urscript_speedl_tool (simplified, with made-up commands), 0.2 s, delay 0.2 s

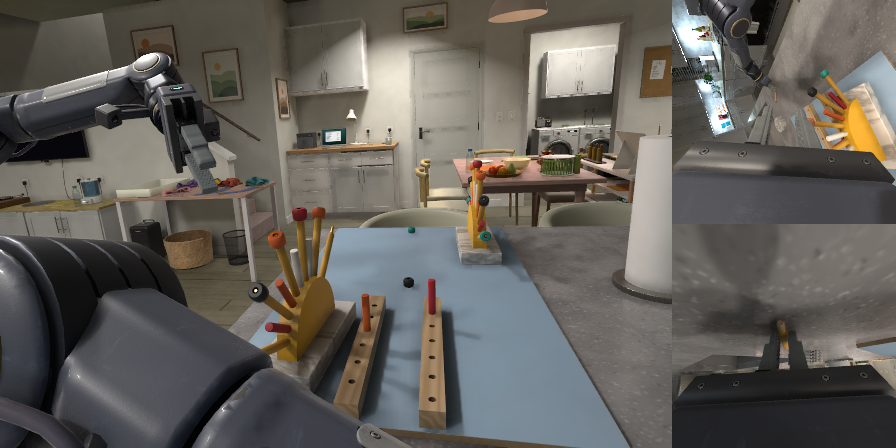R 258 345 142, 59 69 42, -57 0 82, 11. L -167 55 520, 45 56 -69, -20 82 53, 30. Base. Camera 361, -2 25 97, 100 7 0

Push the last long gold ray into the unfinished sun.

right: speedl(in_tool([-0.063, 0.065, -0.112, -0.07, -0.01, -0.05]), a=5)
right: rq_move(254)
left: speedl(in_tool([0.000, 0.000, 0.000, 0.00, 0.00, 0.00]), a=5)
left: rq_move(186)
set_base([0.000, 0.000, 0.00])
